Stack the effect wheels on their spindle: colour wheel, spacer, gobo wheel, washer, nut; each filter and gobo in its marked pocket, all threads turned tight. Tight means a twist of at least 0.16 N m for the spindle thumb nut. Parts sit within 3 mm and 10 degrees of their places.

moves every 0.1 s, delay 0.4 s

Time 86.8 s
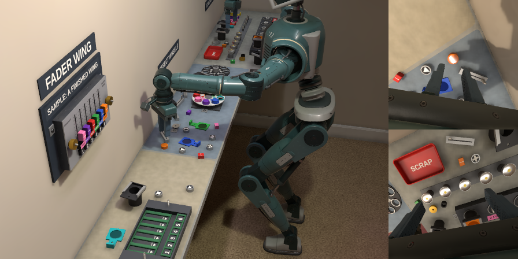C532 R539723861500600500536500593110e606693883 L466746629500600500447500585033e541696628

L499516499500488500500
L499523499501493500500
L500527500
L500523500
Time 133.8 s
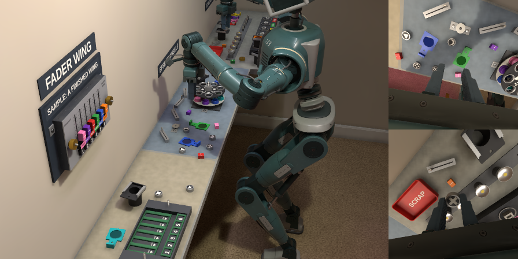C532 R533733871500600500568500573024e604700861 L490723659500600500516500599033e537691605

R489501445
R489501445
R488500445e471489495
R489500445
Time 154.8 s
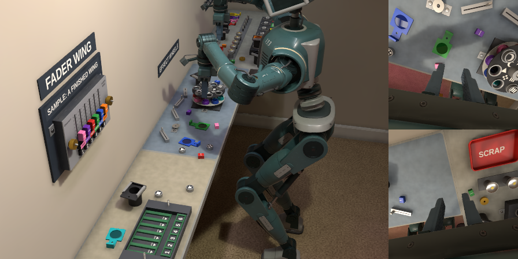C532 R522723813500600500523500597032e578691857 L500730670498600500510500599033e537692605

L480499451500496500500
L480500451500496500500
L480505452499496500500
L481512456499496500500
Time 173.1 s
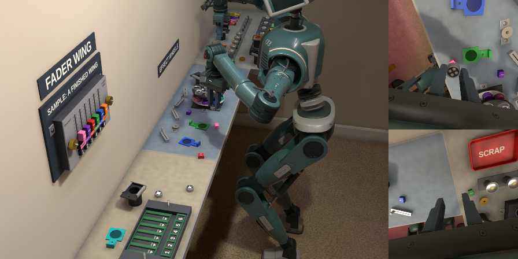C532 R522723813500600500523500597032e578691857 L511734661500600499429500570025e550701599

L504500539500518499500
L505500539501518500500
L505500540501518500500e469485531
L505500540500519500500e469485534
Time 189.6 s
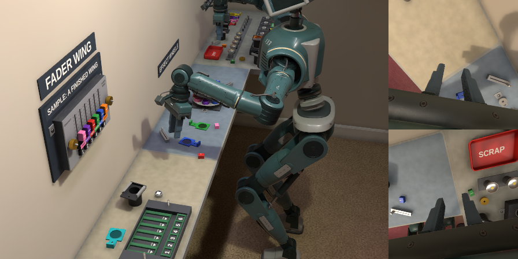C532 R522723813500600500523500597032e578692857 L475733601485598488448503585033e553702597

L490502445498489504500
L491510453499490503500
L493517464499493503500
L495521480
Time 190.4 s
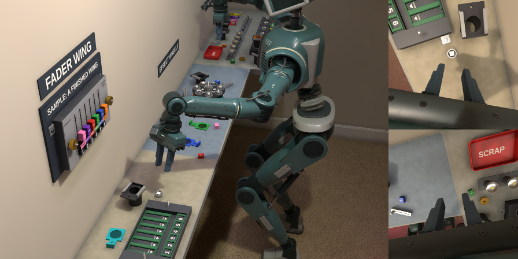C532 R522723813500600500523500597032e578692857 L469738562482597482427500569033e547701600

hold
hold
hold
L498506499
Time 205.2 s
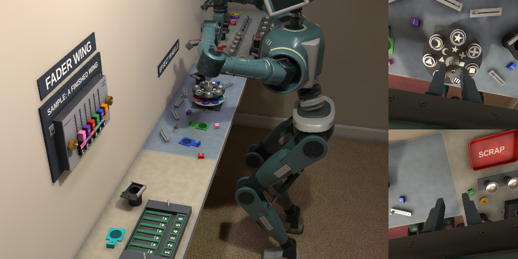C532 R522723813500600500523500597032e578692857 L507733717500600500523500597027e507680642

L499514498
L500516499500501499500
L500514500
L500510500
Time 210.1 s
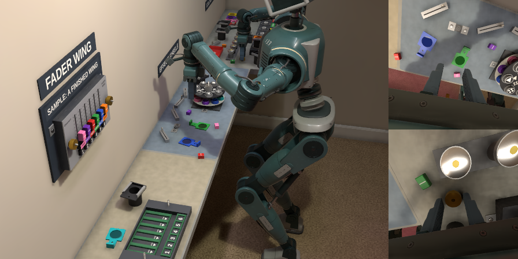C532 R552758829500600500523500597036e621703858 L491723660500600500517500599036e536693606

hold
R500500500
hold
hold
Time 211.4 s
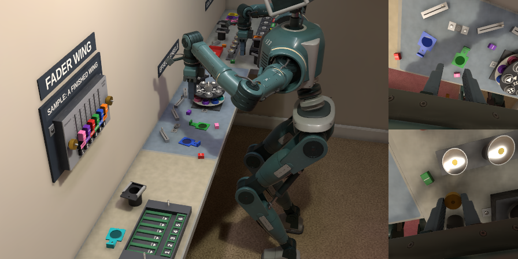C532 R552748829500600500523500597029e621703858 L491723660500600500517500599036e536693606

R485485460500489500500e455486502
R482494453500487500500e450482499
R481499450500486500500e446482495
R481501449499486500500e444484490
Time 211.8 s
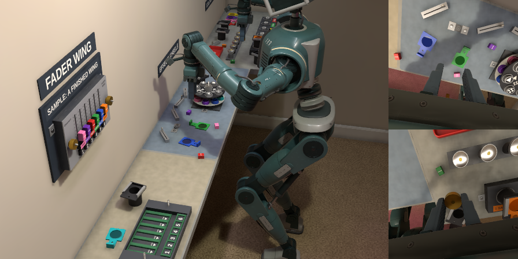C532 R550729825500600500520500598029e613701860 L491723660500600500517500599036e536693606

R481501449499487500500e443485485
R480501449499487500500e442487480
R480500449499486500500e444487475
R480500449499486500500e447488471
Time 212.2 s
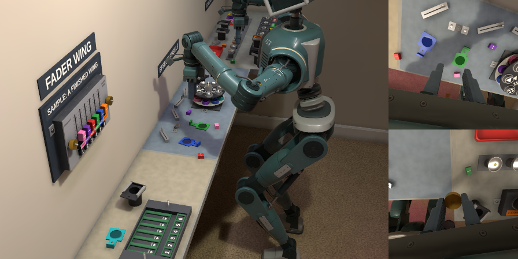C532 R542727803500600501499499600029e586693859 L490723660500600500517500599036e536693606

R481500450499487501500e450491466
R480501449499487501500e453492462
R480500449499486500500e457492459
R480500450500486500500e461493457
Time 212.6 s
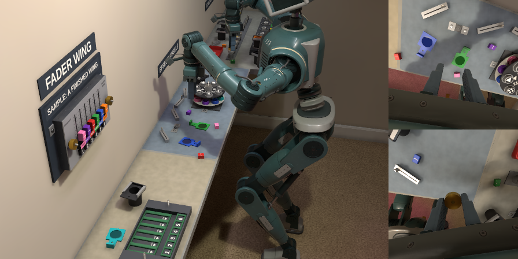C532 R534726785501600501481500598029e568688852 L490723660500600500517500599036e536693606

R480500450500487501500e465495455
R480500450500487501500e469497454
R480500450499486501500e474498453
R479500450499486500500e478498452
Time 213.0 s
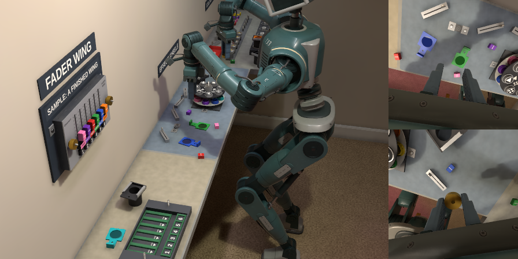C532 R525727761501600500460500592029e543684832 L490723660500600500517500599036e536693606

R479500450499487501500
R480500451500487501500
R481500454500487501500
R483501460499488501500
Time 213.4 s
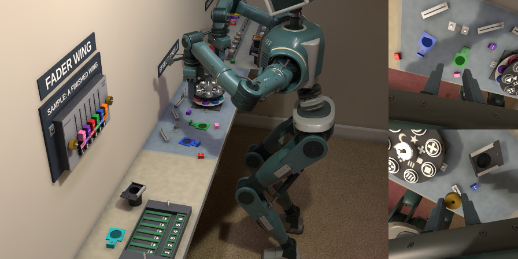C532 R516727740501600500443500582029e532682812 L491723660500600500517500599036e536693606

R488506473499492501500
R494510486
R497508496
hold
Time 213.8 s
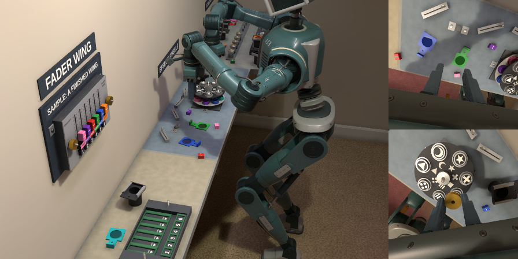C532 R509727720500600500429500571029e526683792 L490723660500600500517500599036e536693606

hold
hold
R501504500
R501508501
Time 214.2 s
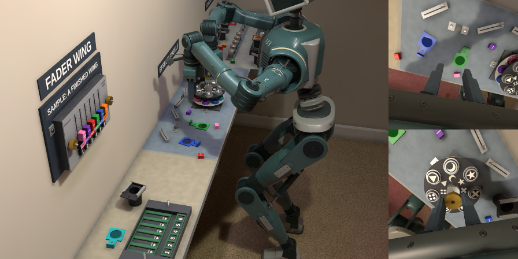C532 R507730717500600500427500569029e526684789 L490723660500600500517500599036e536693606

R501512501
R501512500
R500511500
R500508500
hold
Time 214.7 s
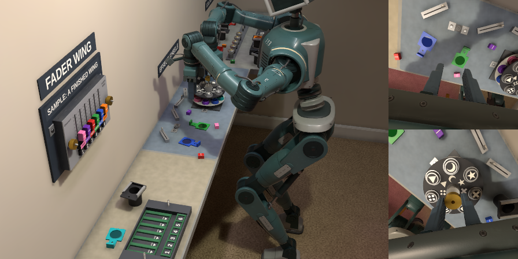C532 R507731717500600500427500569029e525685789 L491723660500600500517500599036e536693606

R500502500
hold
hold
R500502500500521499500
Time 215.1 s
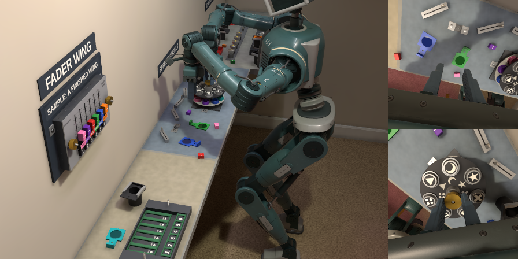C532 R507736717500600500427500569029e525687789 L491723660500600500517500599036e536693606

R500502500500543499500 L499500500
R500502500500554499500
R500502500500555499500e502490499
R500502500500555499500
R500502500500555500500
R500502500500555500500
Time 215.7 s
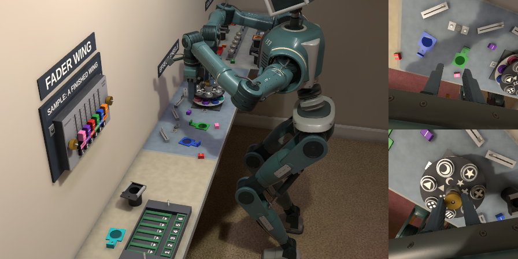C532 R507736717500600500458500591029e525686789 L490723660500600500517500599036e536693606

R500502500500555499500
R499502501500555499500
R499502501500556499500
R499502501501555500500
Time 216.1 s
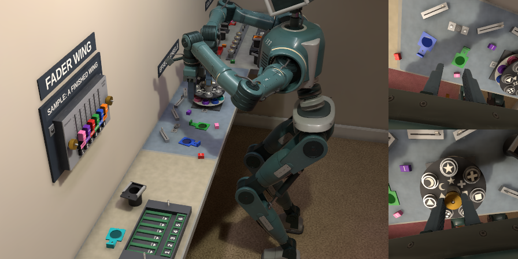C532 R507736717500600500524500597029e526683789 L490723660500600500517500599036e536693606

R500502501501555500500e504487497
R500502501501555499500
R500502502501555499500
R500502502501555499500
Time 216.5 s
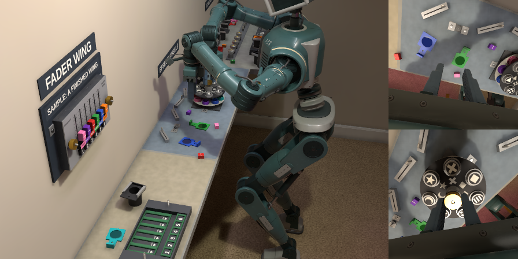C532 R507736716500600499590500543029e527679789 L490723660500600500517500599036e536693606

R500502502501555499500
R500502502501555499500e506486496
R500502502501555499500
R500502502501555499500
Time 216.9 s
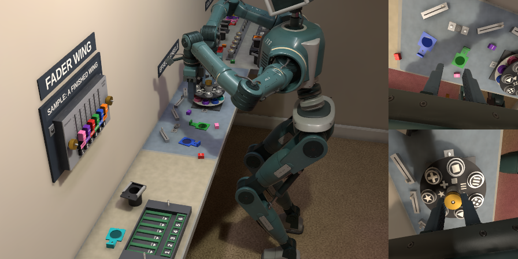C532 R507736716500600499595500468029e529674788 L490723660500600500517500599036e536693606

R500502502500556500500
R500502502500556500500
R500502502501555499500
R500502502501555499500e510485491
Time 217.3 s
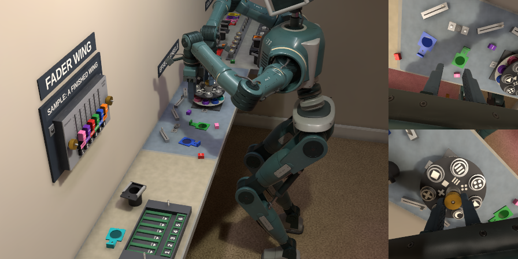C532 R507736716500600500553500415029e531669787 L490723660500600500517500599036e536693606

R500502502501555500500
R500502502501555500500
R499502502501555500500
R499502502501556500500
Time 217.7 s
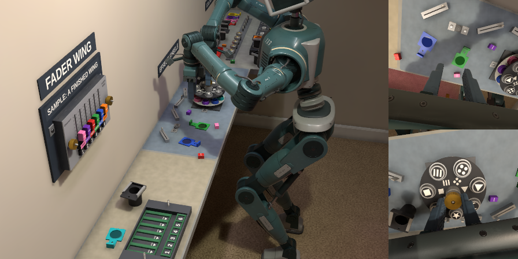C532 R507736716500600500469500405029e535662784 L490723660500600500517500599036e536693606

R499502503501552500500
R499502502501534500500
hold
hold
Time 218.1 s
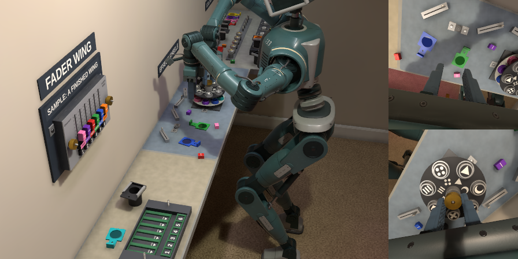C532 R507736716500600500411500454029e539656779 L490723660500600500517500599036e536693606

hold
R499502502500501500510
R499502502500501500506
hold
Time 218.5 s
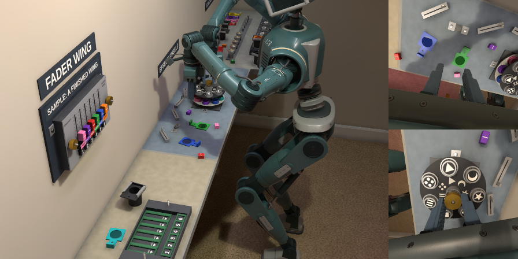C532 R507736716500600500400500492029e541654777 L490723660500600500517500599036e536693606

R500500500
R500500500501496500500
R500500500501477500500
R500500499500457500500
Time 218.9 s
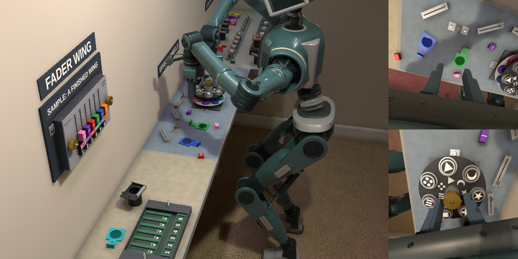C532 R507736717500600499400500493035e541654778 L490723660500600500517500599036e536693606

R500500499499446500500
R500500500500444500500
R500500500500444500500
R500500499500443500500
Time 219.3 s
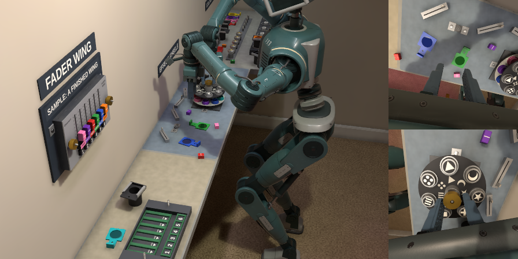C532 R507736717500600500404500472035e539656779 L490723660500600500517500599036e536693606

R500500499500443500500
R500500499500444500500e493512505
R500500500500444500500
R500501500500444500500
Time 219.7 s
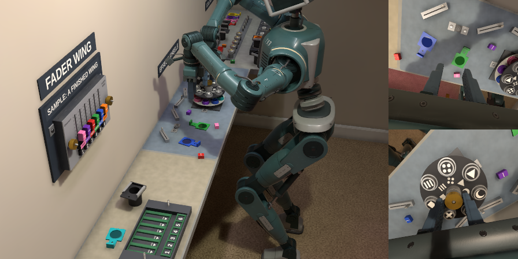C532 R507736717500600500453500412035e534663784 L490723660500600500517500599036e536693606

R500501499500443500500
R500500499500444500500
R501500500500444500500
R501500500499444500500
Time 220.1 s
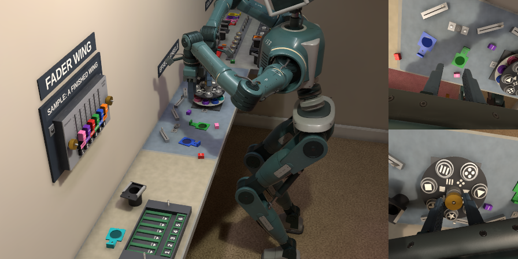C532 R507736717500600500521500402035e532667786 L490723660500600500517500599036e536693606

R501500500499444500500
R500500500500444500500
R500500500500443500500e497508500
R500500499500443500500
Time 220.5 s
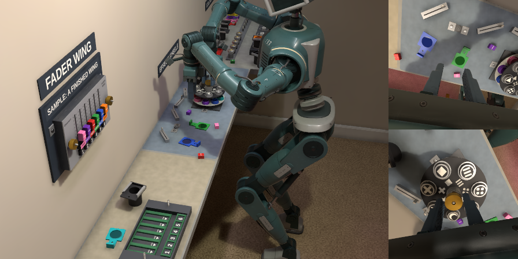C532 R507736717500600500585500448035e529673787 L490723660500600500517500599036e536693606

R501500500500444500500
R501500500500444500500
R500500500500444500500
R500500500500444500500
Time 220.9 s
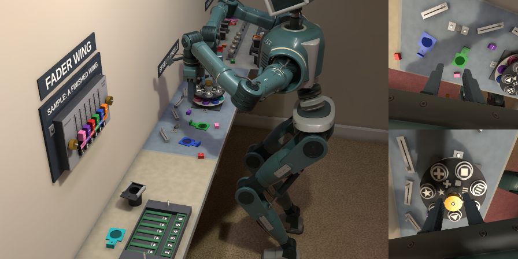C532 R507736717500600500597500526035e528678789 L490723660500600500517500599036e536693606

R500500500500443500500
R500500500500444500500
R500501500499444500500
R500500500499448500500
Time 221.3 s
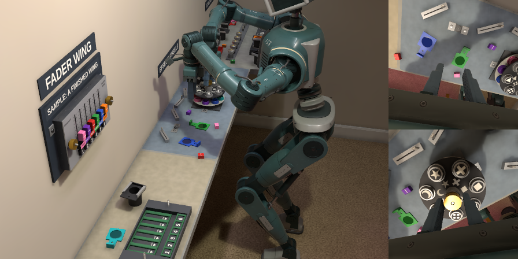C532 R507736717500600500549500587035e526682789 L490723660500600500517500599036e536693606

R500500500500466500500
hold
hold
R500500500500500500500
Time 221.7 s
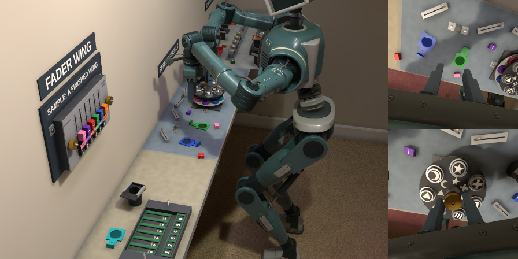C532 R507736717500600500470500596035e525686789 L490723660500600500517500599036e536693606

R500500500500500500492
hold
R500500500500500500492
hold
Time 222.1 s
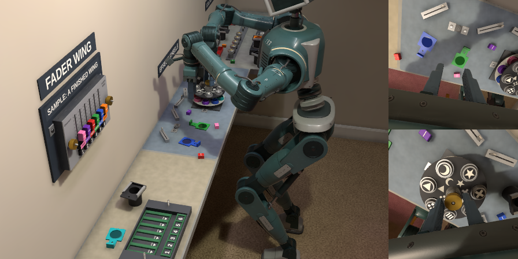C532 R507736717500600500444500583035e525688789 L490723660500600500517500599036e536693606

R500500500500500500492
hold
R500500500500512500500
R500500500500533500500e502491500
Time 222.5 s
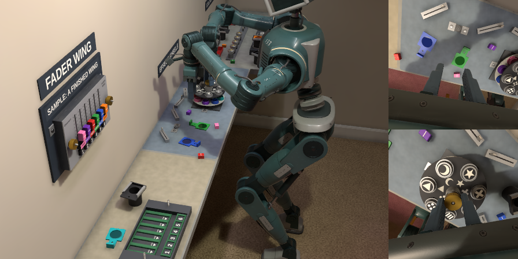C532 R507736717500600500443500582029e525688789 L490723660500600500517500599036e536693606

R500500500500549500500
R500500500500554500500
R500500500500555500500
R500500500500555500500
R500500501500555500500
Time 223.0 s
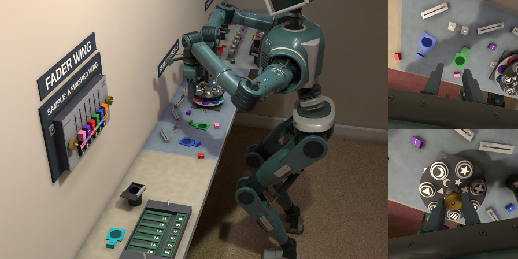C532 R507736717500600500480500598029e526685789 L490723660500600500517500599036e536693606

R500500501500555500500
R500500501501556499500
R500500501500555499500
R500500501500556500500
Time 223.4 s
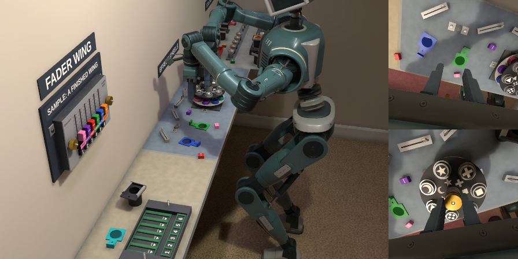C532 R507736717500600500546500589029e526683789 L490723660500600500517500599036e536693606

R500500501501556500500e505486498
R500500502501555499500
R500500502501555499500
R500500502501555499500
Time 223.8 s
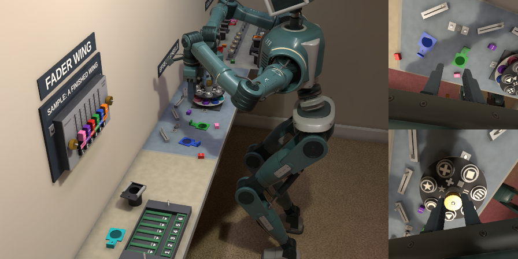C532 R507736716500600499595500530029e527680789 L490723660500600500517500599036e536693606

R500500502501556500500
R500500502501556500500
R500500502501555499500e507484495
R500500502501555499500
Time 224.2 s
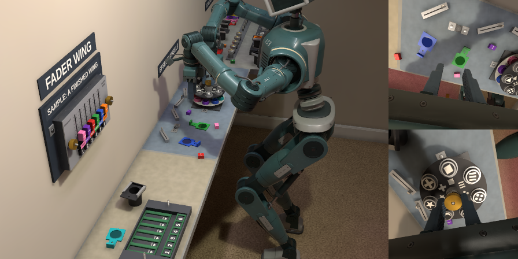C532 R507736716500600499583500445029e529673788 L490723660500600500517500599036e536693606

R500500502501555500500
R500500502501555500500
R500500502501555500500
R500500502501556500500
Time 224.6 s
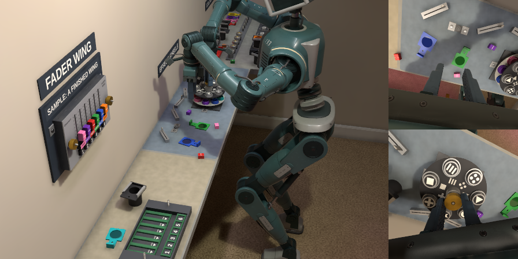C532 R507736716500600500519500402029e532667786 L490723660500600500517500599036e536693606

R500500502501555500500
R499500502501555500500
R499500502501556500500
R499500502501556500500e514484486
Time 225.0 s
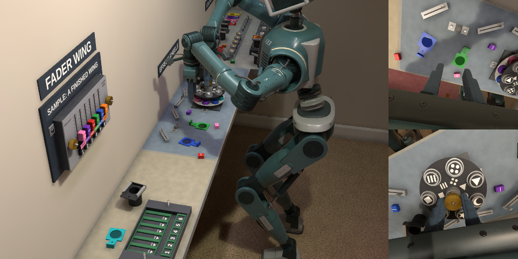C532 R507736716500600500452499412029e534663784 L490723660500600500517500599036e536693606

R499500502501556500500
R499500502501543500500
R498500502501522500500
hold
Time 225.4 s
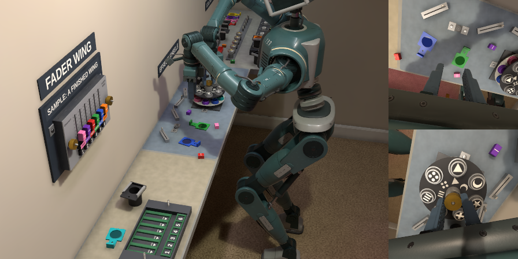C532 R507736716500600500404500473029e538657780 L490723660500600500517500599036e536693606

R498500502500501500500
hold
hold
R498500502501500500510
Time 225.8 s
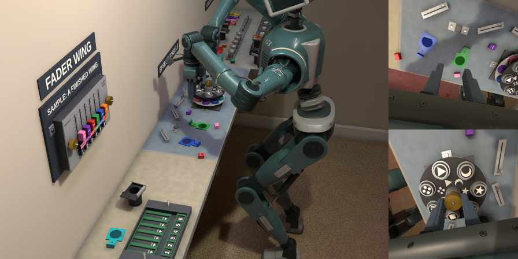C532 R507737716500600500402500521029e543653776 L490723660500600500517500599036e536693606

R498500502501499500506
hold
hold
R500500500500488500500
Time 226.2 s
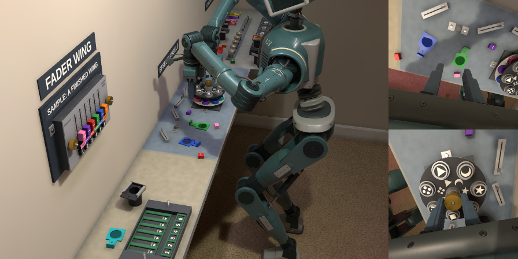C532 R507737716500600500402500522030e543653776 L490723660500600500517500599036e536693606

R501500500500467500500
R501500500500450500500
R500501500500444500500
R500501499500444500500
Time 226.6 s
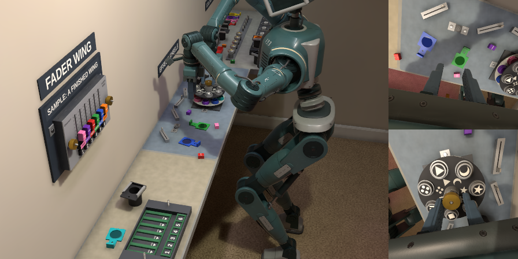C532 R507736717500600500401500516035e542653776 L490723660500600500517500599036e536693606

R500500499500444500500
R501500500500444500500
R500500500500444500500
R500500500500443500500
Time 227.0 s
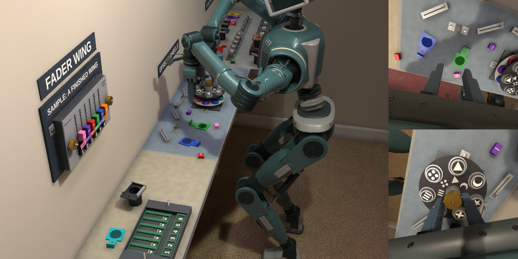C532 R507737717500600500417500444035e537659781 L490723660500600500517500599036e536693606

R500500499500443500500
R501500499500444500500
R500500500500444500500e494512505
R500500500500444500500
